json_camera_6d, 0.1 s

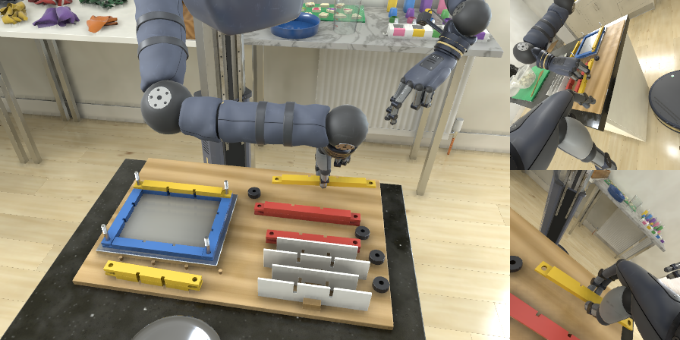R 146 17 885, 1 78 62, 9 -62 78, 14, tips 15 33 124, 23 62 125, 6 62 125, -10 42 56, -21 38 54. L 356 -138 950, 2 78 62, 86 -33 40, 96, tips 15 12 123, 24 -105 124, 6 -106 125, -10 -40 67, -21 -39 60. Base. Camera 635, -2 -78 -62
{"right": {"position": [0.146, 0.017, 0.885], "rotation": [-0.996, -0.048, 0.079, 0.092, -0.620, 0.779], "gripper": 0.014, "thumb": [0.015, 0.033, 0.124], "index": [0.023, 0.062, 0.125], "middle": [0.006, 0.062, 0.125], "ring": [-0.010, 0.042, 0.056], "little": [-0.021, 0.038, 0.054]}, "left": {"position": [0.356, -0.138, 0.950], "rotation": [-0.517, -0.528, 0.674, 0.856, -0.334, 0.395], "gripper": 0.096, "thumb": [0.015, 0.012, 0.123], "index": [0.024, -0.105, 0.124], "middle": [0.006, -0.106, 0.125], "ring": [-0.010, -0.040, 0.067], "little": [-0.021, -0.039, 0.060]}, "base": [0.000, 0.000, 0.000]}

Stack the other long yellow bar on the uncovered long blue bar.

{"right": {"position": [0.138, 0.005, 0.870], "rotation": [-0.996, -0.048, 0.080, 0.092, -0.620, 0.779], "gripper": 0.000, "thumb": [0.018, 0.059, 0.113], "index": [0.021, 0.047, 0.120], "middle": [0.005, 0.049, 0.119], "ring": [-0.010, 0.042, 0.056], "little": [-0.020, 0.038, 0.054]}, "left": {"position": [0.356, -0.138, 0.950], "rotation": [-0.517, -0.528, 0.674, 0.856, -0.334, 0.395], "gripper": 0.096, "thumb": [0.015, 0.012, 0.123], "index": [0.024, -0.106, 0.124], "middle": [0.005, -0.106, 0.125], "ring": [-0.010, -0.040, 0.067], "little": [-0.021, -0.039, 0.060]}, "base": [0.000, 0.000, 0.000]}
